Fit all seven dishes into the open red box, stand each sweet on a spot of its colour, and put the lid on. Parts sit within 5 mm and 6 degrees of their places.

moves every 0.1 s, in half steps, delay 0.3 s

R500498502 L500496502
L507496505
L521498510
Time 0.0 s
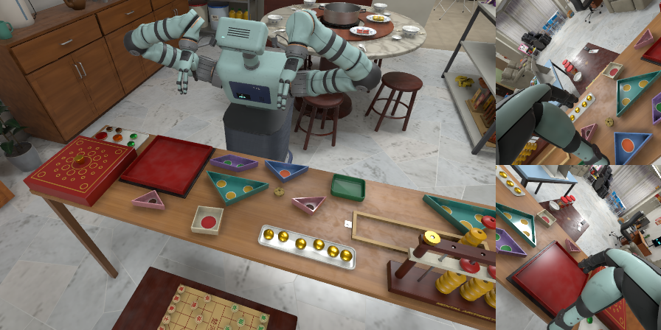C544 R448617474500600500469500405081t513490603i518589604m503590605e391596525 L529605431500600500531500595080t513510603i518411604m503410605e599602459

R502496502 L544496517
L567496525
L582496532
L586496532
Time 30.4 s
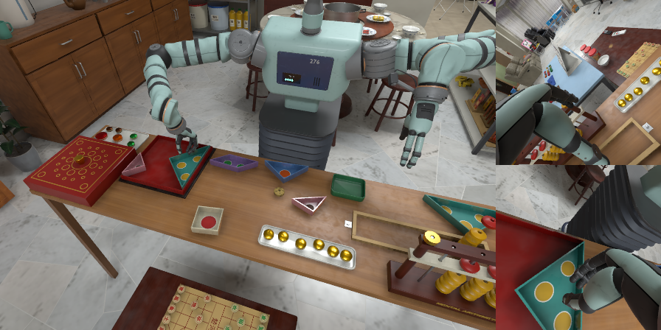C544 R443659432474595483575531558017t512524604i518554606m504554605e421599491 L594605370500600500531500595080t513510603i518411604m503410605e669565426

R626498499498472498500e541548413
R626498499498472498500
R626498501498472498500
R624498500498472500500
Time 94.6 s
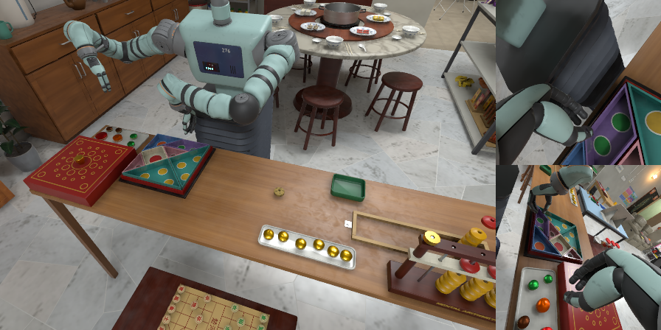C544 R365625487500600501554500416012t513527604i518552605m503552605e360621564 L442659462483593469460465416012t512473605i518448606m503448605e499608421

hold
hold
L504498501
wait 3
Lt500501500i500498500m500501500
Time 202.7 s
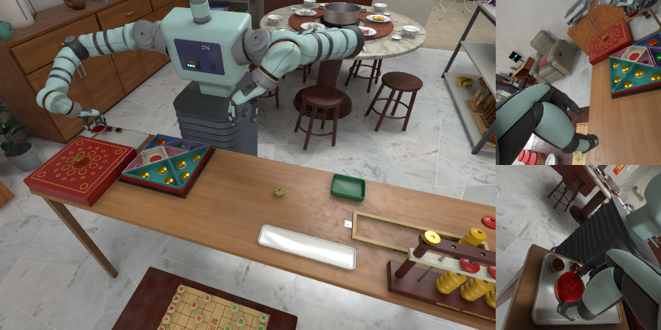C544 R344665477499600500574501567027t513512604i513566605m505537557e327602529 L498605400500600500595500532023t513486604i512435605m505464562e575572453

R611494439500476500500e530548402
R614496438500476498500e542546393
R614496438498474498500e553534391
R614496438498474500500e565522391
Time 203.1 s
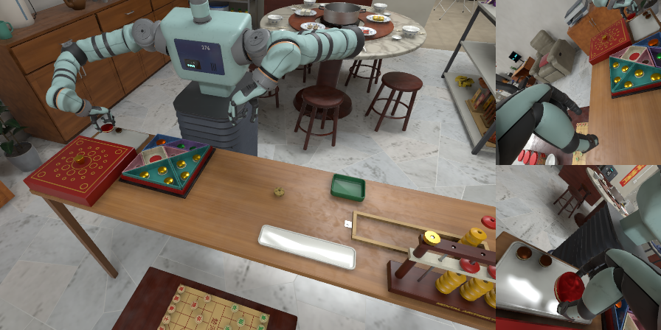C544 R362659468500600500564500577028t513511604i513566605m505537555e329606516 L498605400500600500595500532023t513486604i512435605m505464562e575572453

R613498440498476500500e575516393
R605504444498478498500
R591512450498480498500
R569518463498484500500
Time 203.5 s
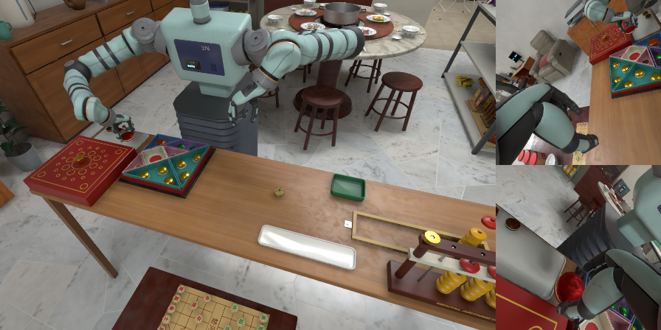C544 R387659453500600500548500588028t513511605i513566605m505537555e340614492 L498605400500600500595500532023t513486604i512435605m505464562e575572453

R547522475498490500500
R522520489498496498500
R506516499
R500508502
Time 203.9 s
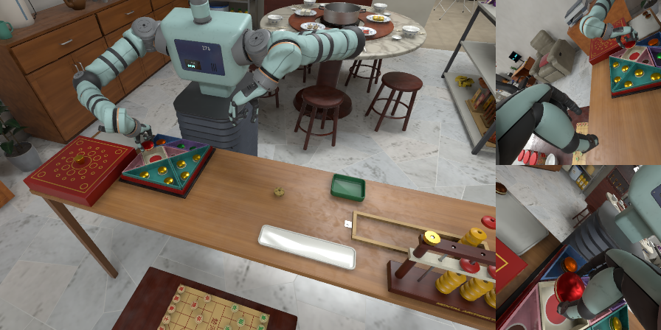C544 R407661442499600501534500594028t513511605i513566605m505537555e357615475 L498605400500600500595500532023t513486604i512435605m505464562e575572453

hold
hold
R500502502
R500506502
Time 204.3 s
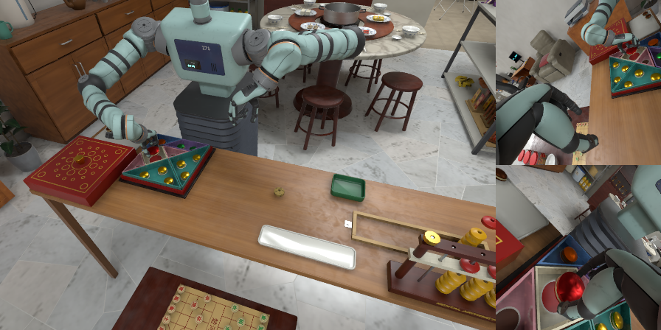C544 R410665441500600500532500595028t513511605i513566605m505537555e360617473 L498605400500600500595500532023t513486604i512435605m505464562e575572453

R500514502
R499522504
R499526504
R500524502
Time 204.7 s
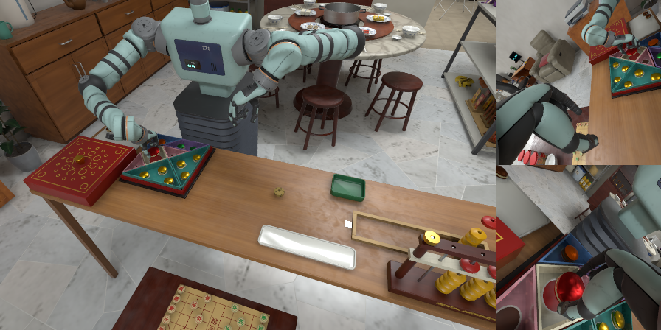C544 R411667440500600500532500595028t513511605i513566605m505537555e360617473 L498605400500600500595500532023t513486604i512435605m505464562e575572453

R500518502
R498512502t501505500i500495500
Rt500502500i500498500
Rt500499500i500501500
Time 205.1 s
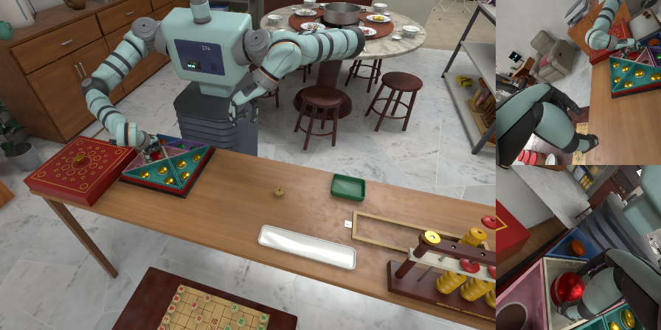C544 R411673441500600500532500595028t513511605i513566605m505537555e361620473 L498605400500600500595500532023t513486604i512435605m505464562e575572453

Ri500501500
Rt500498500i500502500
Rt500497500i500502500
Rt500496500i500504500
Rt500497500i500503500m500500502
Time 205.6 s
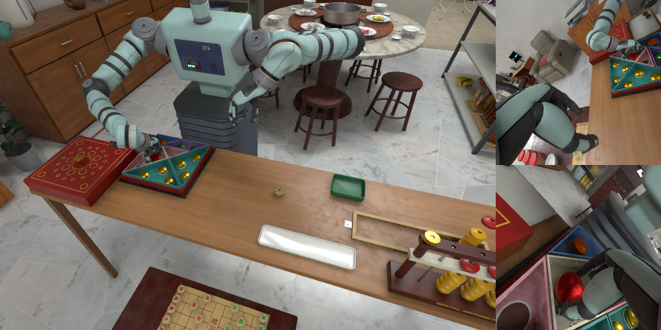C544 R411674440500600500532500595030t513510605i513568605m505537555e362621473 L498605400500600500595500532023t513486604i512435605m505464562e575572453

R499496504m500500504
R499488504m500500505
R500480502t500503500i500498500m500500506
R498466502t500505500i500495500
R495452505500502500500e492484499
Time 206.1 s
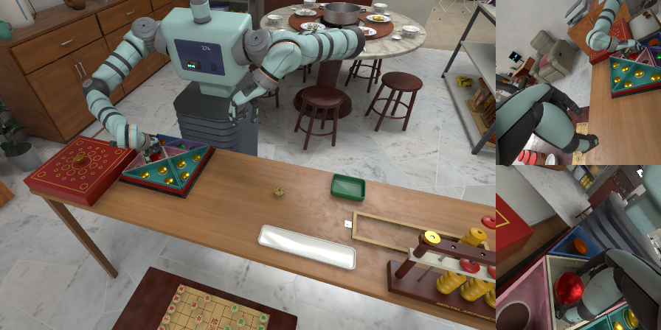C544 R411674441500600500532500595035t512506605i513572605m505537558e362621473 L498605400500600500595500532023t513486604i512435605m505464562e575572453

R483446517502508502500t500504500i500495500e478486511
R468450531503516505500t500504500i500496500
R450462546505528507500t500499500i500499500
R433478560505538509500t500504499i500495499m500500499
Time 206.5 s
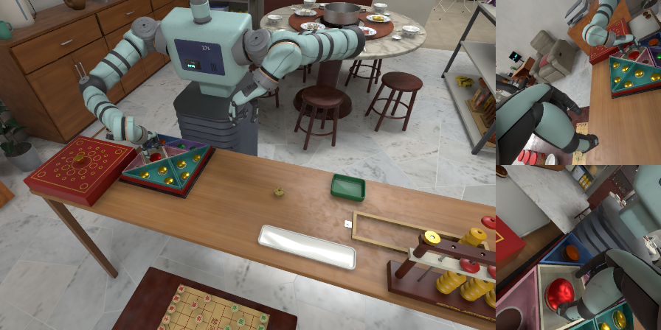C544 R410665441500600500533500594029t513510605i513567605m505537562e360618473 L498605400500600500595500532023t513486604i512435605m505464562e575572453

R421490572506546511500t500501500i500499500m499500500
R414496579510550512500t500503500i500497500
R412498581513550510500t500501500i500501500e443510610
R410500578513550510500e450502617
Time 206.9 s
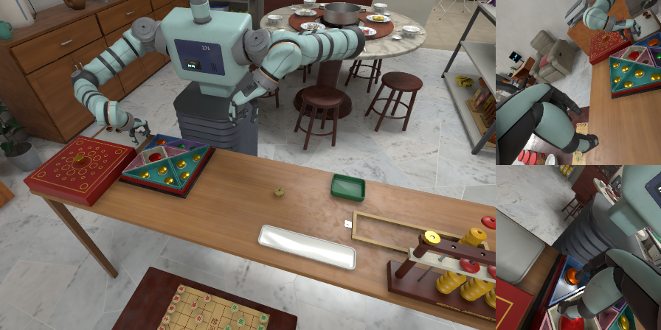C544 R398659452494600503555501584024t513513604i513563605m505537562e348618484 L498605400500600500595500532023t513486604i512435605m505464562e575572453

R410500578515550509500e458490617
R412500579515550507500e467480614
R419506574513546506500e479478604
R429514563511540506500
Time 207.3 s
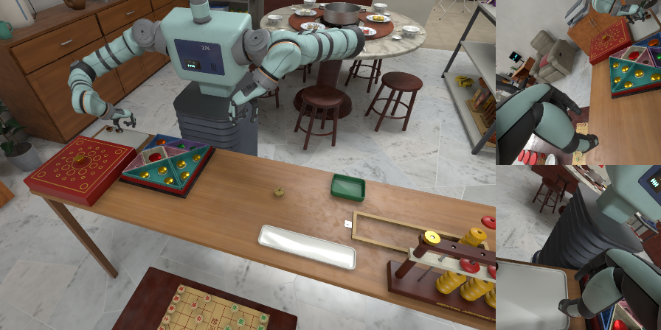C544 R378659469490598514582500557023t513515604i513563605m505537562e335619509 L498605400500600500595500532023t513486604i512435605m505464562e575572453

R445520548510530504500
R464524533508520503500
R483520515
R495514505502502500500
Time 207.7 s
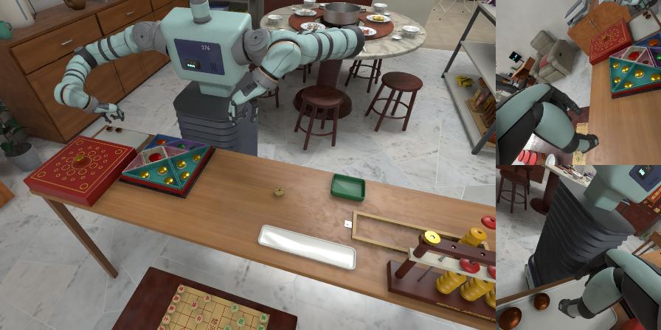C544 R361661484493596526596500527023t513515604i513564605m505537562e329615533 L498605400500600500595500532023t513486604i512435605m505464562e575572453

R500508502
hold
hold
R502496502
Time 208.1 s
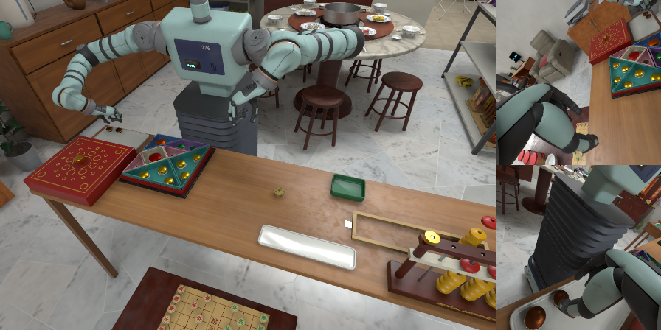C544 R357665487494595529598499520023t513515604i513564605m505537562e329615538 L498605400500600500595500532023t513486604i512435605m505464562e575572453

R502498502
R502504502
R504512503
R504522503
R504528503498502502500
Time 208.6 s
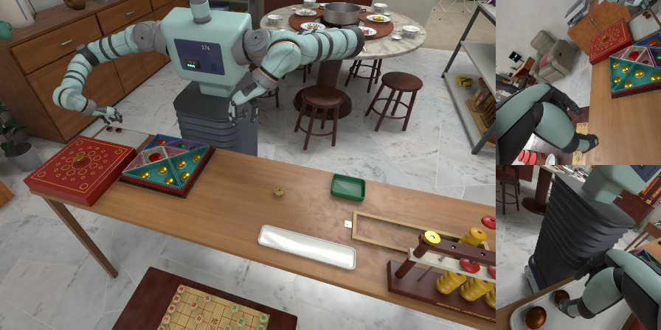C544 R357666487494595529598500521023t513515604i513564605m505537562e330615538 L498605400500600500595500532023t513486604i512435605m505464562e575572453

R502530502
R502528500t500502500i500498500m501500500
R502520500t500505500i500496500
R500510502
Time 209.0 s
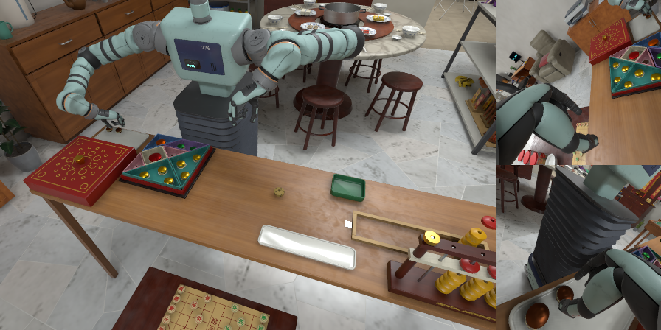C544 R358672487494596529598500520023t513515604i513564605m505537562e330617538 L498605400500600500595500532023t513486604i512435605m505464562e575572453

R500504502t500504500i500496500
Rt500504500i500496500
hold
Rt500504500i500496500
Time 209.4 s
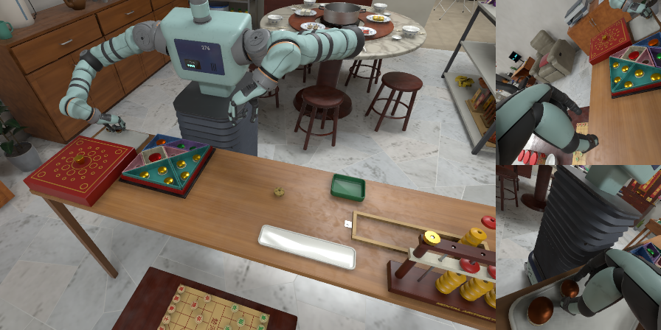C544 R358676487494596529598500520017t513519604i513560605m505537562e331620538 L498605400500600500595500532023t513486604i512435605m505464562e575572453

Rt500501500i500499500
Rt500503499i500497499m500500498
R502496502m500500497
R502488502t500505499i500495499
R502478502m500500497
R500462500
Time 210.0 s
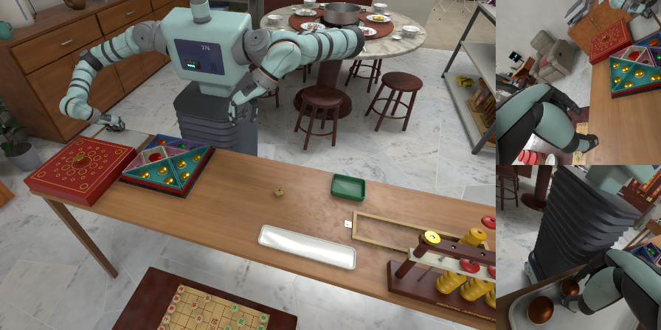C544 R358676487494596528598500520013t513521605i513558605m506537562e331620538 L498605400500600500595500532023t513486604i512435605m505464562e575572453

R502448500500498500500m500500498
R511440498500490498500t500505499i501495499m500500498e492480487
R520442491500482500500e495486471
R532456481500468500500t500506499i501494499
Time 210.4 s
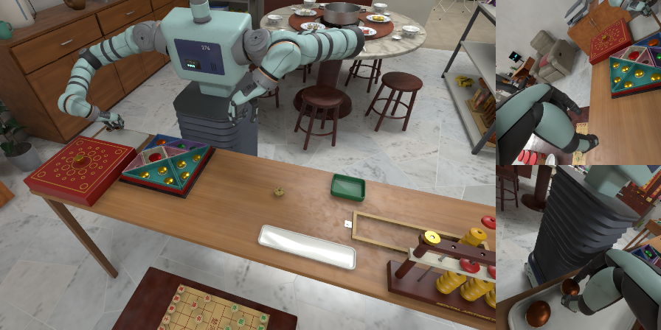C544 R358672487494596528598501520012t513522604i513557605m506537558e330618538 L498605400500600500595500532023t513486604i512435605m505464562e575572453

R545472475502454500500m500500499
R556484471502444500500
R562492468500438498500m500500499
R564496466500436498500
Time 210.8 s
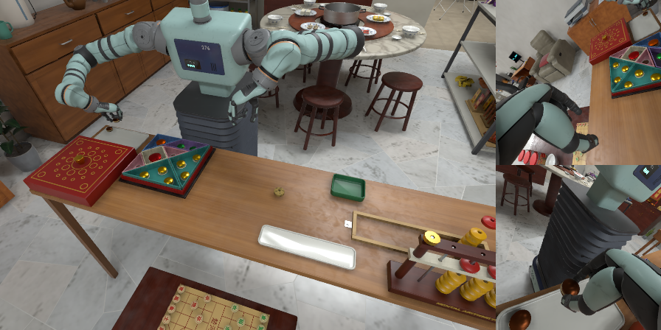C544 R362660485490596527594501534012t513522604i513557605m506537556e329614532 L498605400500600500595500532023t513486604i512435605m505464562e575572453

R564498466500436500500
R564498466498436500500
R562496468498436498500
R562496468500436498500
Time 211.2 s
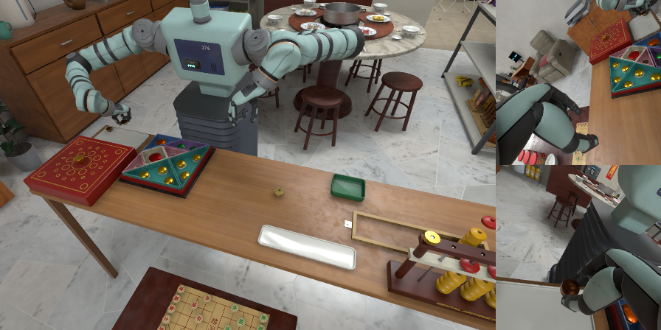C544 R375659477479595521569500573012t513522604i513557605m506537555e332613510 L498605400500600500595500532023t513486604i512435605m505464562e575572453

R562496468500436500500
R562496466498434500500e571454404
R560496467498436498500e575448413
R560498467500436498500
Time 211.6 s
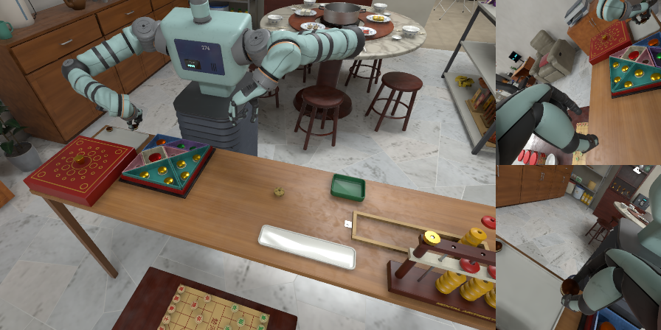C544 R387659470472596510532500595012t513522604i513557605m506537555e342609487 L498605400500600500595500532023t513486604i512435605m505464562e575572453

R560498469500436500500
R560496469498436500500
R558496467498436498500
R558496467500436498500
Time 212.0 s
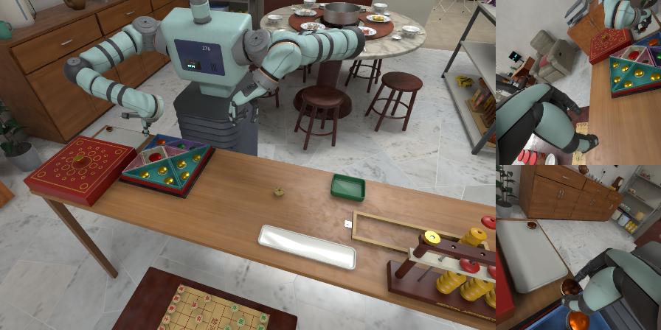C544 R402659461471596493476499597012t513522604i513557605m506537555e359599468 L498605400500600500595500532023t513486604i512435605m505464562e575572453

R558498467500436500500
R554504470498440498500
R547510475498448498500e553492488
R534518481498462500500
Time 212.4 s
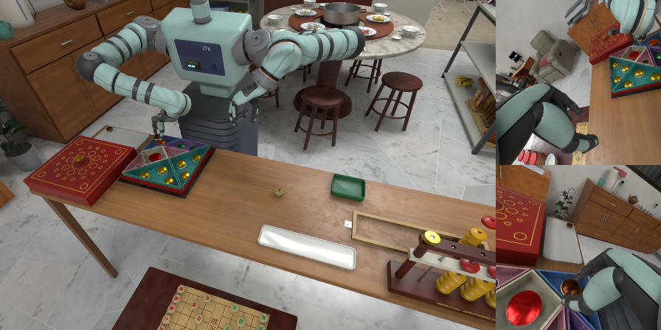C544 R416659453478596481432499574012t513522604i513557605m506537555e378591458 L498605400500600500595500532023t513486604i512435605m505464562e575572453

R522524487500474500500
R511520496500486498500
R502514500
R500508502
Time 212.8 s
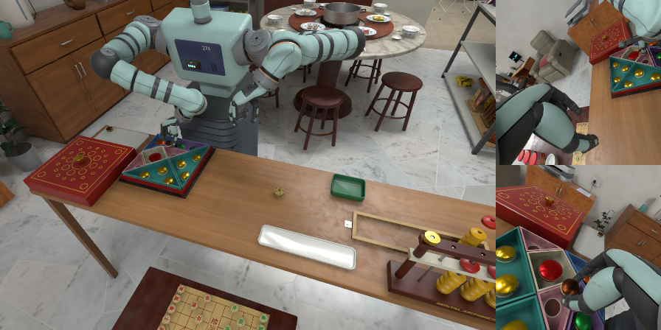C544 R427662446487596474409499542012t513522604i513557605m506537555e391588455 L498605400500600500595500532023t513486604i512435605m505464562e575573453

hold
hold
hold
R497500504
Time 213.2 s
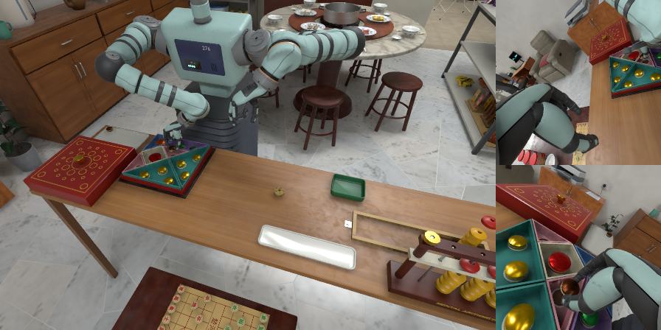C544 R428666445489596473407500537012t513522604i513557605m506537555e393590454 L498605400500600500595500532023t513486604i512435605m505464562e575573453

R495506503
R496514501
R496520501
R498524502
R500524502
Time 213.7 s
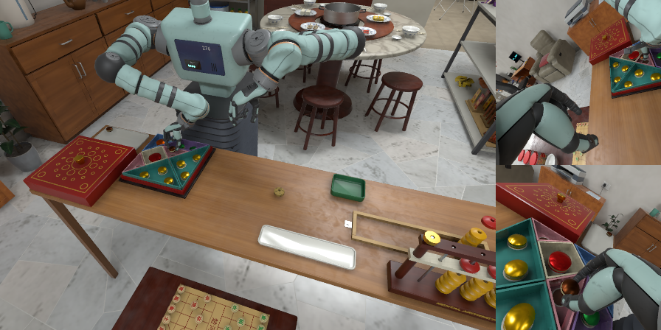C544 R428667446489596473407500537012t513522604i513557605m506537555e393591454 L498605400500600500595500532023t513486604i512435605m505464562e575573453

R500518502
R500512502t500504499i500496499
Rt500501500i500499500
R498496502t500499500i500501500
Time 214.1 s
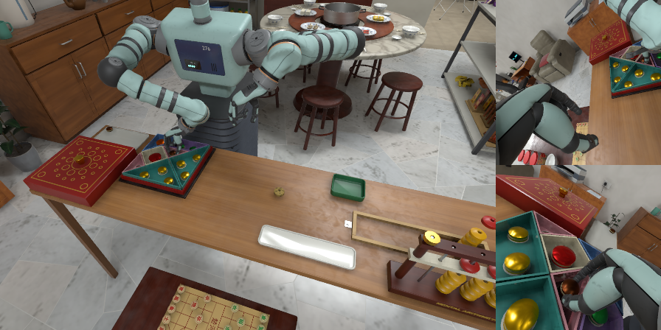C544 R428672445489596473407500537012t513522604i513557605m506537555e394595455 L498605400500600500595500532023t513486604i512435605m505464562e575573453

Rt500499500i500501500
Rt500498500i500502500
Rt500498500i500502500
Rt500498500
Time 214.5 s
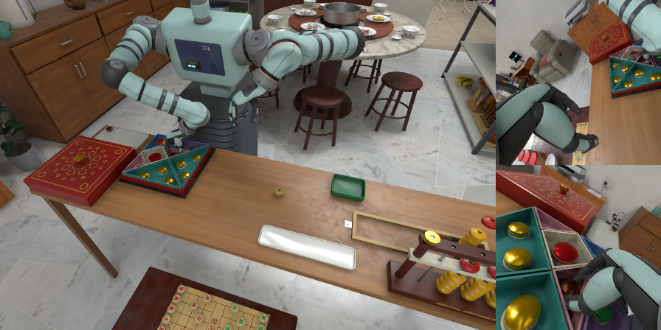C544 R428674445489596473407500537013t513521605i513558605m506537555e394596455 L498605400500600500595500532023t513486604i512435605m505464562e575572453

hold
R499496504
R499490504
R498480502t500498500i500502500m500500503
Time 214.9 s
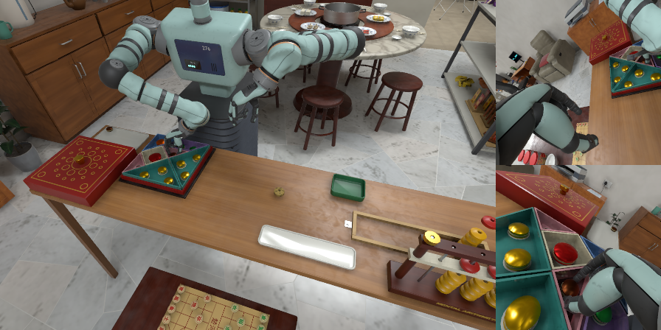C544 R428674445489596473407500537016t512519604i513560605m506537555e394596455 L498605400500600500595500532023t513486604i512435605m505464562e575573453

R495462503t500496500i500504500m500500505
R491448507m500500505
R475446516504506499500m500500504e464468506
R455452527509512495500e441476513
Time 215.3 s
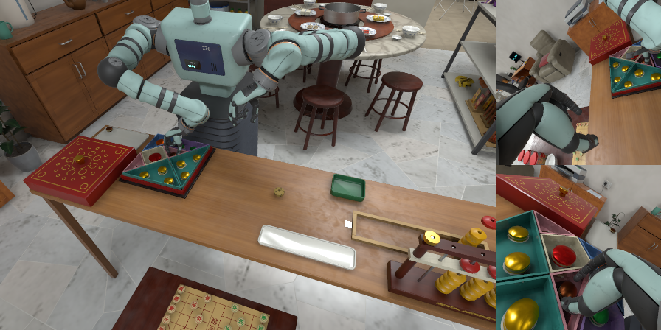C544 R428671445489596473407500537018t512518604i513561605m506537557e394594454 L498605400500600500595500532023t513486604i512435605m505464562e575573453

R427466539513518494500e413484522
R407480549517524493500
R394490555520528489500
R387496560520528487500
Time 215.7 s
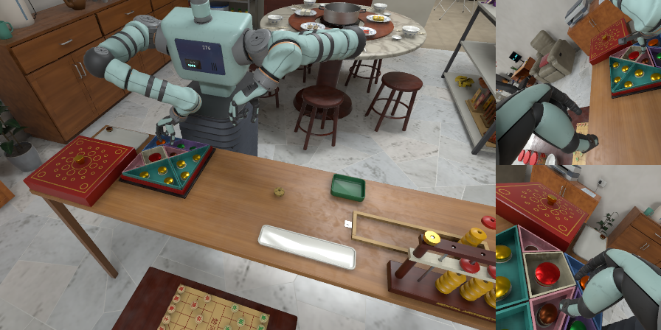C544 R420660450490597478409501542022t512515604i513564605m506537562e386587456 L498605400500600500595500532023t513486604i512435605m505464562e575572453

R384500564520530487500
R382500564520530487500
R382498564519528485500e398492617
R382498564517530485500e412486625
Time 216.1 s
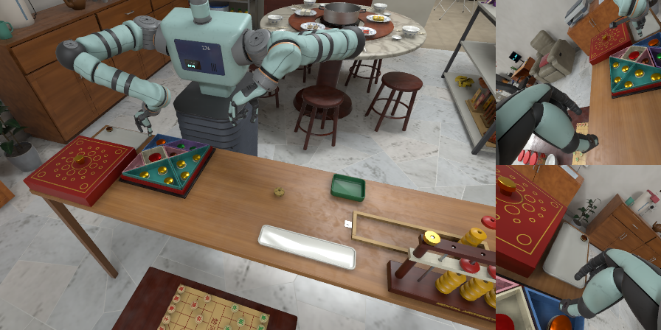C544 R400659460495600491418501557023t512515604i513564605m506537562e360585467 L498605400500600500595500532023t513486604i512435605m505464562e575572453

R382500564517530483500
R384502564517528483500
R391506559515526484500
R402512553511524486500
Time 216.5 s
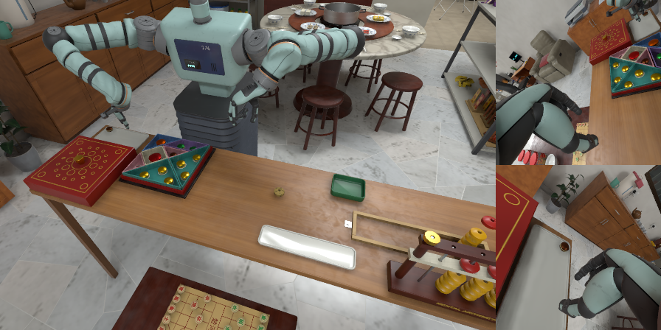C544 R372659475509599506435501576023t512515604i513564605m506537562e337583492 L498605400500600500595500532023t513486604i512435605m505464562e575572453

R426520541508518489500
R451524528505512493500
R473522516503506496500
R491516507
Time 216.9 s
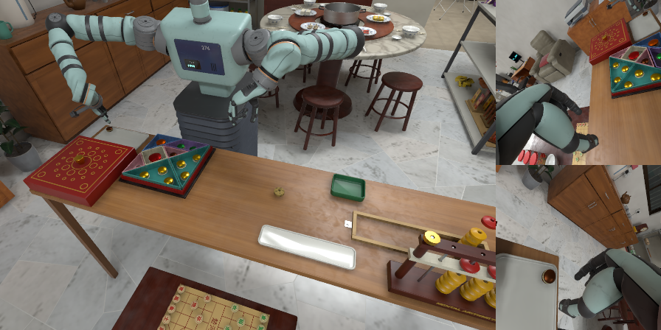C544 R350661487523596512451501587023t512515604i513564605m506537562e328578516 L498605400500600500595500532023t513486604i512435605m505464562e575572453

R500508502
hold
hold
R502506502
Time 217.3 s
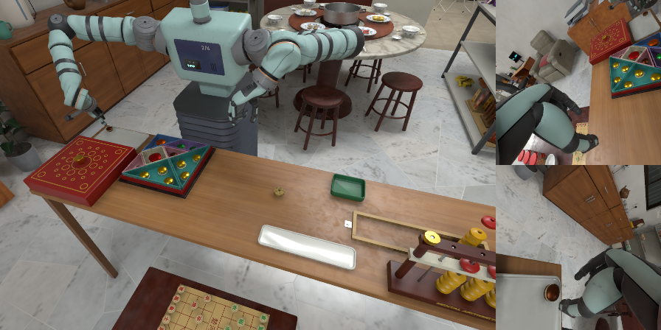C544 R345666490527595513455500589023t512515604i513564605m506537562e328580520 L498605400500600500595500532023t513486604i512435605m505464562e575572453

R502520502
R502534500500502500500
R502542502t500503500i500497500
R502534502t500506500i500495500
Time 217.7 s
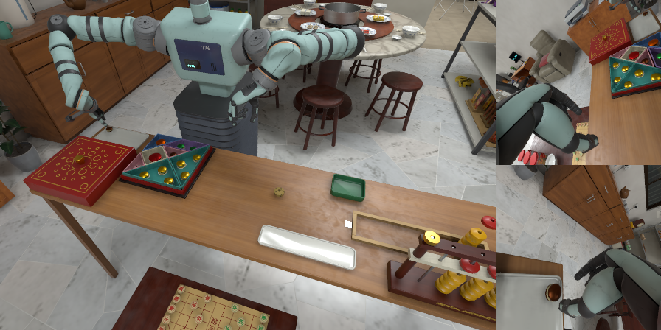C544 R345667490526596513455500589023t512515604i513564605m506537562e328581519 L498605400500600500595500532023t513486604i512435605m505464562e575572453

R500518502i500495500
R502506502500500502500t500505500i500494500
Rt500504500i500494500
Rt500504500i500494500
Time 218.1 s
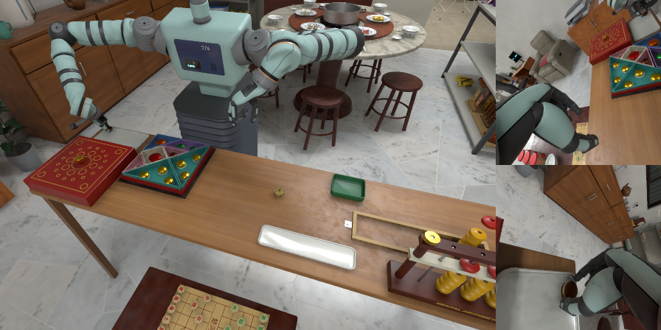C544 R345675490527595513456500590017t512519604i513561605m506537562e328585516 L498605400500600500595500532023t513486604i512435605m505464562e575572453

Rt500502499i500497499
Rt501506498i501494498m500500498
Rm500500497
R500496502t501508499i501493499
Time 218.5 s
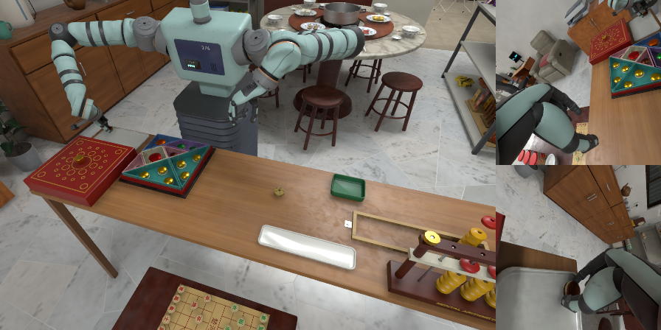C544 R345676490526596513456500590013t512521605i512557606m506537562e328586516 L498605400500600500595500532023t513486604i512435605m505464562e575572453

R500488502m500500497
R500478500
R502462500i501493498m500500497
R504446499
